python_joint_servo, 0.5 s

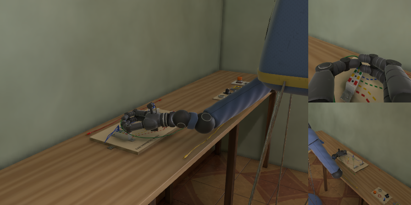R joints 22 31 -75 100 45 -21 112, 762 6 92, 94 32 -14, 34 -93 14, 0, tips 0 -10 158, 15 5 159, -15 11 160. Torso joints 899. Base. Camera -66 1033 604, 52 -80 -31, -84 -54 0
arm.servo_j([0.382, 0.542, -1.316, 1.740, 0.783, -0.364, 1.962])
arm.gripper.move(0.000)
arm.move_thumb(0.000, -0.010, 0.158)
arm.move_index(0.015, 0.005, 0.159)
arm.move_middle(-0.015, 0.011, 0.160)
torso.move(0.899)
base.move(0.000, 0.000, 0.000)

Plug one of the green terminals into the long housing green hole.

arm.servo_j([0.392, 0.526, -1.324, 1.691, 0.780, -0.338, 2.003])
arm.move_thumb(0.000, -0.006, 0.156)
arm.move_index(0.015, 0.003, 0.158)
arm.move_middle(-0.015, 0.007, 0.158)
